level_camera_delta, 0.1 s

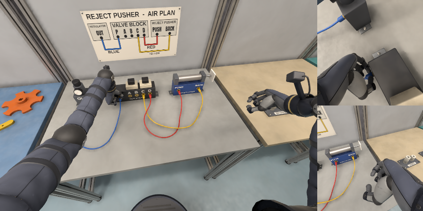R 350 393 339, -54 81 23, 50 9 86, 14, tips 17 27 106, 17 68 108, 6 43 74, -10 40 66, -21 39 60. L -234 591 551, 52 81 27, 81 -57 15, 2, tips 18 -34 107, 19 -57 108, 7 -45 62, -10 -43 55, -22 -42 51. Base. Head -5 49. Camera 630, 0 76 65, 100 0 0

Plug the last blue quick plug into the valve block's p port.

R500499499500500500501t500500500i500500500m500500500r500500500l500500500 L500500497499500500498t500490494i502510494m500501501r500500500l500500500 B500500500
